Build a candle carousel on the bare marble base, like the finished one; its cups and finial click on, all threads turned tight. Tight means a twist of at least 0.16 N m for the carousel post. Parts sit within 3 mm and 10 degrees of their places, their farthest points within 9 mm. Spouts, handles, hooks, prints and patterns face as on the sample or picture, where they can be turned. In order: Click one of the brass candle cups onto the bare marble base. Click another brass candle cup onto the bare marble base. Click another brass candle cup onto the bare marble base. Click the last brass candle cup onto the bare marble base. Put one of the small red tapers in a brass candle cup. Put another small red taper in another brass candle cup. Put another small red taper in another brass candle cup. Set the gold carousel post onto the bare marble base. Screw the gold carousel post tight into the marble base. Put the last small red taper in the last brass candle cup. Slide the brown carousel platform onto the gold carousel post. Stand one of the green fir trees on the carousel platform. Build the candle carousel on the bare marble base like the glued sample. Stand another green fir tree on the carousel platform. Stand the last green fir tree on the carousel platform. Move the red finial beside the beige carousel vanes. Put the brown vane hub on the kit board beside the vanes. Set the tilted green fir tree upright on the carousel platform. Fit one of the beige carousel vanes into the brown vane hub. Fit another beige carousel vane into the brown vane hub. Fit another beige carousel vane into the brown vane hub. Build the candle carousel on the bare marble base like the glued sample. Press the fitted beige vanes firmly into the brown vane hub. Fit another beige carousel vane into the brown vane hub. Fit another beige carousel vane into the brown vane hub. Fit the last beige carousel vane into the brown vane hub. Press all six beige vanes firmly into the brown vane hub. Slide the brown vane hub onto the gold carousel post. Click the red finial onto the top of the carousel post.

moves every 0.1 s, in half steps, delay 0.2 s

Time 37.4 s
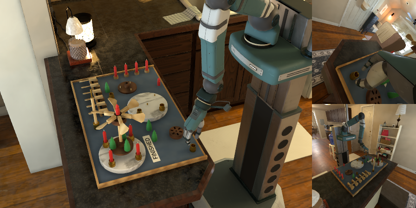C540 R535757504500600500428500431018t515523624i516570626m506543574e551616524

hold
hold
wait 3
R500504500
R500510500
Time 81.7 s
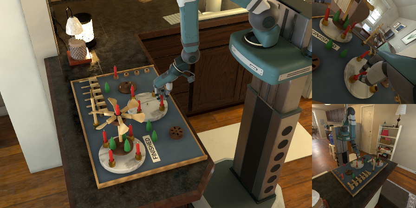C540 R505748559497600500401497488000t513537623i518556626m506545563e536608566

R501510503t505518493i502482492
R501504503500500500500t500507498i501494498
R500498504t498499499i501502500
Rt498497499i501504500
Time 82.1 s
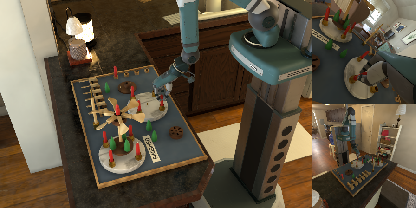C540 R505748559497600500401497488000t515536624i516554625m506545563e536609566

Rt498496500i500505500
Rt499493500i498509500m500499505
R500498500t501495501i498508500m500499504
R500492500t502498501i499505500m500499507
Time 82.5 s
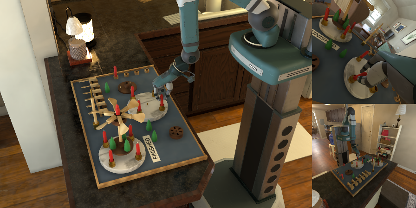C540 R505748559496600500401496488005t514532623i517559625m506545563e536608567

R500484500i499501500
R497468501m500501504
R492452503500502500500m500501503
R480450504497506501500m500500502
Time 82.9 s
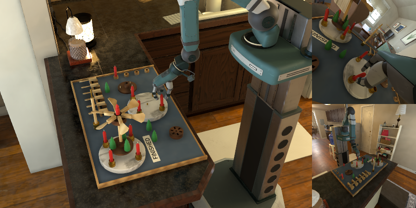C540 R505746559496600500401496488012t515528624i515566625m506543570e537607567

R466458505494510499500t500499500i500501500m500500502
R445480508491516500500m500500502
R425500512487520503500t500498500i500502500
R411516513486524502500i500501500
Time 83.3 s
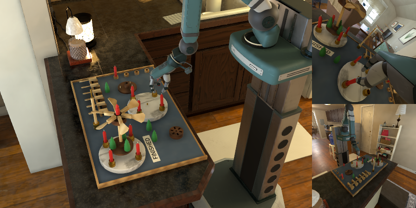C540 R501737560496600498400496492012t515528625i515566625m507544572e545598568

R402524513483524503500t500498500i500502500
R398528507482524504500i500501500
R399530496482522504500t500498500i500502500
R403530485482520504500t500498500
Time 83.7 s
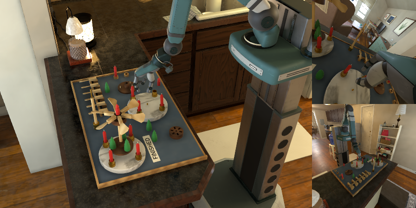C540 R483739562494599488401495509015t515526625i515568625m507544574e539604570

R404530472480518504500t500497500i500502500
R411530460480514504500
R417530447482512504500t500498500i500502500
R423530439482510504500
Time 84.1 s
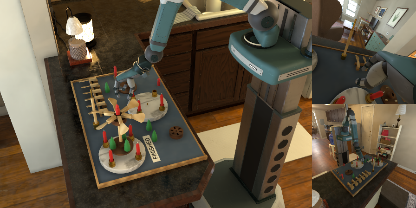C540 R461745558490596476403496525018t515524625i515570625m507544574e531616569

R429528437483510503500t501498500i500502500
R437524442483508503500
R448522452487506503500
R464520464490504502500t500499500
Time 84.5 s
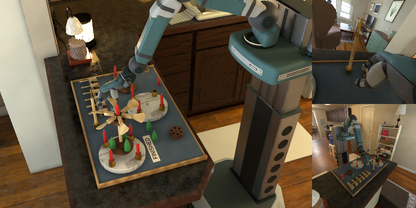C540 R444751546486592464406498533021t515522625i515572625m507544574e525629564

R478520478
R488516487497502501500
R496510496
R500506500
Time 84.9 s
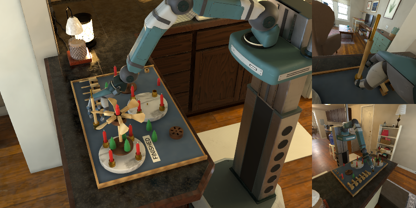C540 R436756537484589458407500536023t515521625i515573625m507544574e522638560

hold
hold
hold
hold
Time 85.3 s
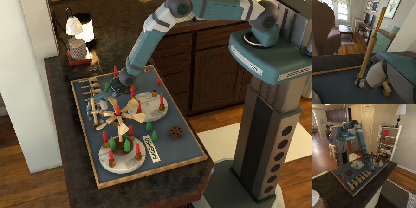C540 R435757537483589458407500536023t515521625i515573625m507544574e522640560

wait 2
R500504500
R500510500
R500520500
R500526500t500506500i500495500
R502522501
R502512501i500495500
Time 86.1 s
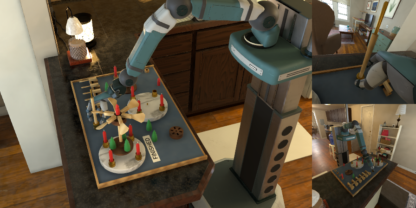C540 R435759537483589458407500536023t515521625i515573625m507544574e521642560

Rt500505500i500495500
Rt500504500i500495500
Rt500505500i499500500
Rt500504499i501496499
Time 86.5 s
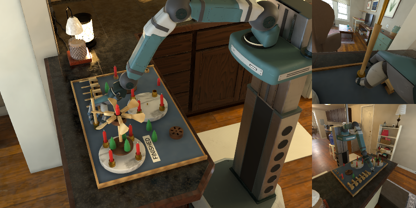C540 R435762537483589458407500536014t516527625i515568625m507544574e521644560

Rt501511497i502488497m500500498
Rt501518494i503480494m500500497
R497494501t501520493i503479493m500500497
R500484500t501521493i503478493m500500497
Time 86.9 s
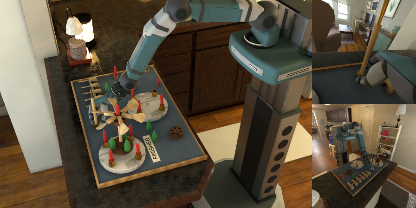C540 R435762537483589458407500536011t516529624i516566625m507544573e521644560

R504466502t502520493m500500497
R509448504m500500497
R521436513m500500497
R536434522500502500500
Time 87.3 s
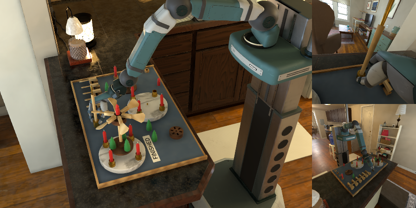C540 R436758537483589458407500536010t515530624i515565626m507544569e521641560

R555442532500504500500m500500497
R570452539500506500500
R579460544500506500500t503520493m500500497
R582466546500506500500
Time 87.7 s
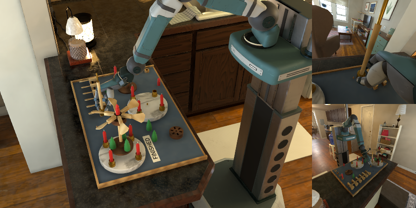C540 R445745543482589458408499538010t515530624i515565626m507544566e526626563

R587476550501508498500
R588486551501508498500
R588498551500510500500
R587508550500510500500
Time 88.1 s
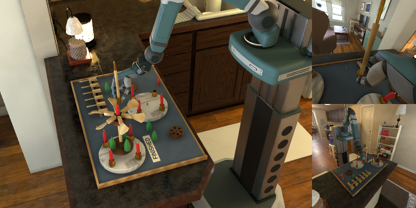C540 R463739553480589459410499543010t515530624i515565626m507544563e533613567

R584518547501510498500
R577524543501510498500
R561534535501508498500
R543544526501506498500
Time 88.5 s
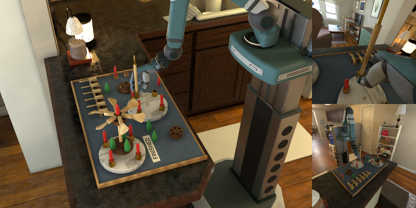C540 R481741563477589461413499550010t515530624i515565626m507544563e535609572

R526546515500504500500
R513542509
R504528504
R501514503
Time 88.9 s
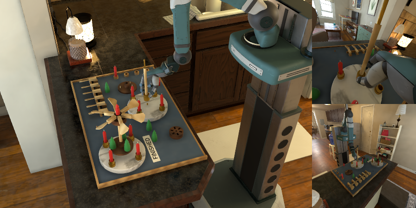C540 R489750568476589461415500553010t515530624i515565626m507544563e531615575

R500506500
hold
hold
hold
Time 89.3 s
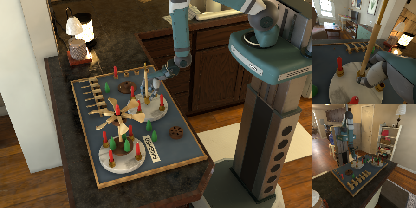C540 R489753568476589462415500553010t515530624i515565626m507544563e528620576

hold
hold
Rt504520494i503479492m500501499
hold
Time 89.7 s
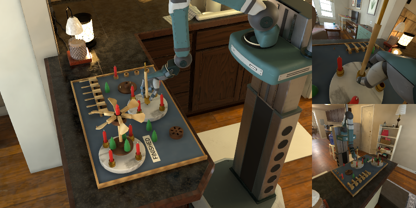C540 R489753568476589462415500553010t515530624i515565626m507544563e528620576

hold
R499502502
R502504501501500503500
R502506501
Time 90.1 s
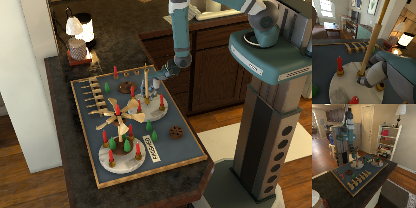C540 R489753568476589462415500553011t516529624i515564625m507545562e528620576

R500506500
R500508500
R500508500
R500506500
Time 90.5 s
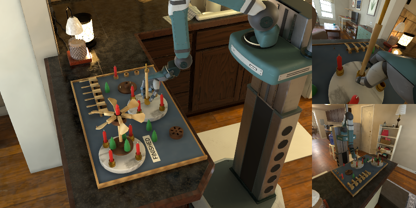C540 R489754568475589462415498553011t517529624i515564625m507545562e527621576

R500506500
R500504500t501522493i503480493
hold
hold
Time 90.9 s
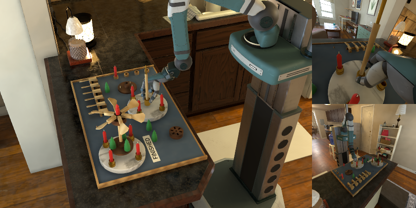C540 R489756568475589462415498553011t517529624i515565625m507545562e527623576

R500502500
R501504503
hold
hold
R499500502
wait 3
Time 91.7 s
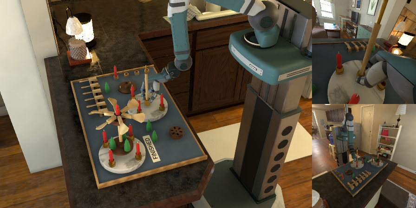C540 R489756568474589462415498553011t517529624i515564625m507545562e526623576

hold
Rt500521493
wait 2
Rt500520494i504481494
R500502500t500510498i502491498
R500504500t500499500i499500500
Rt500498500i499502500
Rt500496500i499504500
Rt499494500i500506500m500499503
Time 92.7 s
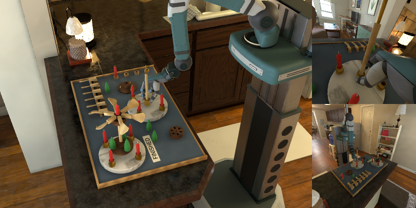C540 R489756568474589462415498553012t517528625i516565626m507545562e526624576

Rm500498507
R498502495497500501500t499498500i500502500m500499508
R496504489496502500500m499499507
R496504487496502500500m499500505
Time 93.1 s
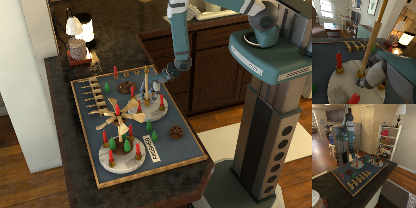C540 R489757568475589462415498553020t516522625i515571626m507544566e526624576

R497504487m500500502
R510502494497500501500m500501502
R521500497
R521500504500502500500
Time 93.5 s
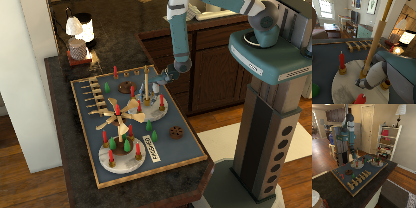C540 R489758566474588459416500553020t516522625i515572626m506543573e526625574

R515500510
R513500513501504498500i500494499
R516500513i500492499
R518500509i500491499
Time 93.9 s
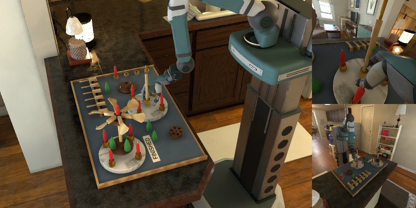C540 R491757566473587459416499554023t516522625i515577626m506544574e525625574

R520500505i501489498
R520502501i501488498
R519502498i502487498
R512500508500504500500i502488498
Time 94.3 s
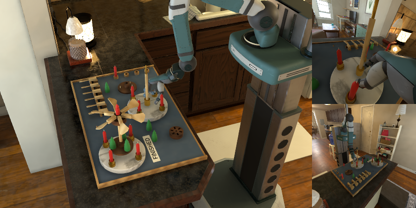C540 R494757568473588460417500555023t516522625i514577626m506544574e526625576

R498500517500506500500i502489498
R476500512i501497500
R458500499500500500500i499505502
R462500478500494500500i499506502
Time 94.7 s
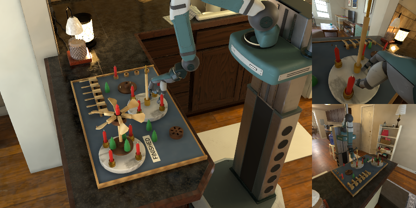C540 R496758570472588460418500557017t516522625i516565624m506544574e525626577

R475500465500492500500i499505501
R497500474500494500500
R518498491
R521498504
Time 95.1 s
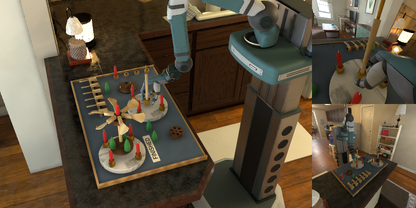C540 R489758567474587459416500555019t516522625i515570626m506544574e526625575

R515500510500502500500i500497499
R514500512i500494499
R516500513500504500500i500492499
R518502509i500490499
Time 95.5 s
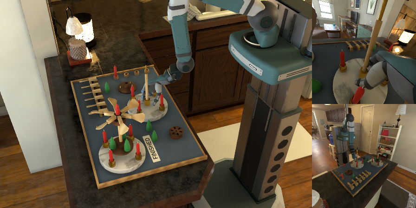C540 R491757566473587459416500554023t516523625i515577626m506544574e526625574

R520502505i501489498
R520500501i501488498
R519500498i502487498
R512500508501502498500i502487498
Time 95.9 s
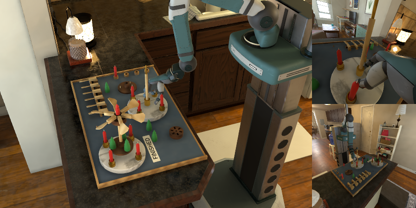C540 R494757568472587460417499556023t516522625i514577626m506544574e525626576

R500502518500504500500i502488498
R479500512500504500500i501494499
R460500500500500500500i500504501
R459500479500494500500i499507502
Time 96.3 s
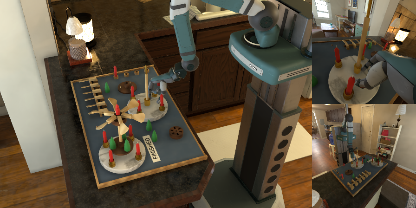C540 R496757570472588460418500557017t516522625i516565624m506544574e525626577

R471500465500492500500i499507502
R487500473500494500500
Ri500501500
hold
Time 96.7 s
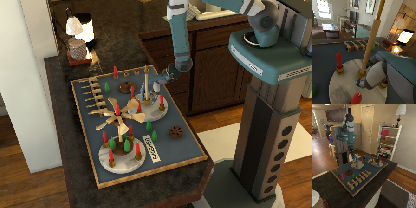C540 R489758567473587459416500555019t516523625i515570626m506544574e526625575

hold
R513500497
R521500497
R519498503
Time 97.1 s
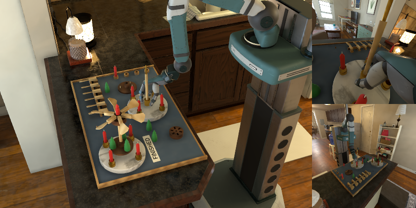C540 R488758565474587459416500554020t516522625i515571626m506544574e526625574

R513500509501502498500
R513500513i499495499
R518500513i499493499
R520500510500502500500i499491499
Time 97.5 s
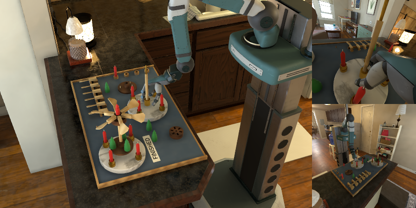C540 R491757566474587459416500554023t516522625i516577626m506544574e526625574

R520500505i500489499
R520502501i501487498
R518502500i502486498
R512502508499504497500i503485498
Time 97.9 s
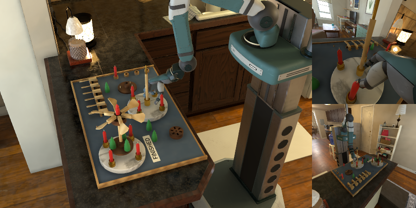C540 R494757568473587460417500555024t516522625i513578626m506544574e526625576

R501500516498506499500i503486498
R477500511
R457500501500498500500i500503501
R459500479500494500500i499508502
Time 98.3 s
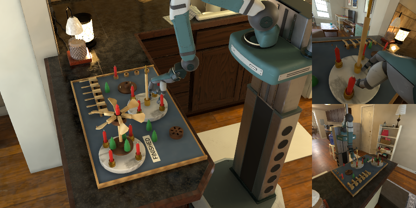C540 R496757570472587460418500557017t516522625i516564624m506544574e526625577

R471500463500490500500i499509502
R499500470i499506501
R519498489i499503500
R518500504i500500499
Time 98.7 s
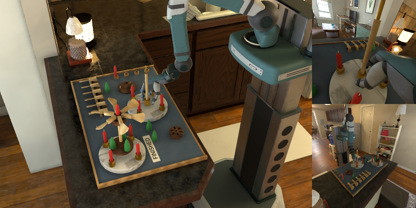C540 R489758566474588459416500555019t516522625i515570626m506544574e526625575

R513500511500502500500i500496499
R514500512i500494499
R516500513500502500500i500492499
R520500510i500490499
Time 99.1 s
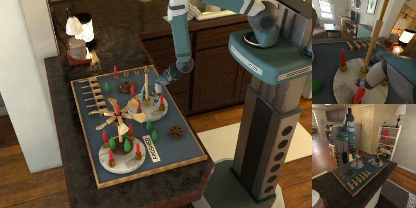C540 R491758566474587459416500554023t516522625i515577626m506544574e526625574

R520500505i500489499
R520500501i501487499
R520500501i502486498
R513502509499504497500i503484498
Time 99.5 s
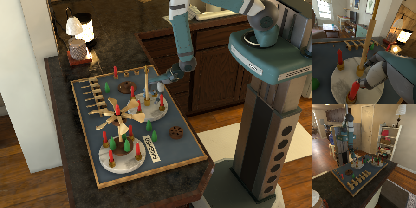C540 R494757568473587460417500555024t516522625i514578626m506544574e526625576

R501502516498506499500i503485498
R477500511i502491498
R457500501500498500500i499503501
R456498480502494501500i499509502
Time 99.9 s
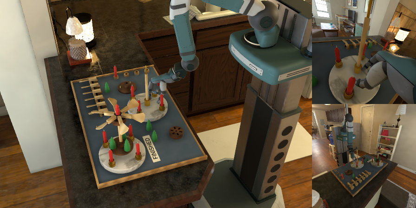C540 R496757570473587460418500557017t516522625i516565624m506544574e526625577

R470500462500490500500i499510502
R499500470i500506501
R521498490i500502500
R520500505
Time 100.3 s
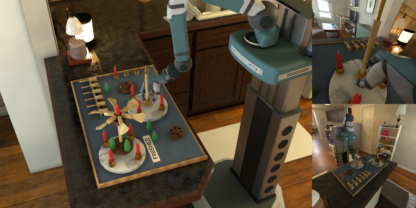C540 R489758566474588459416500554019t516523625i515570625m506544574e526625575

R513502511500502500500i500496499
R514500512
R517500511500502500500i499493499
R518500509500502500500i499490499
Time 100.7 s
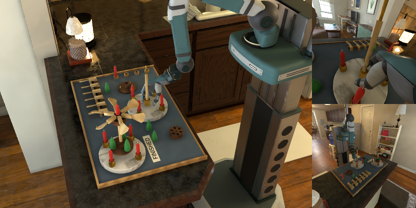C540 R491758566474587459416500554023t516522625i516576626m506544574e526625574

R520500505i500488499
R521500502i501487499
R520502501i502486498
R513502509501504498500i503485498
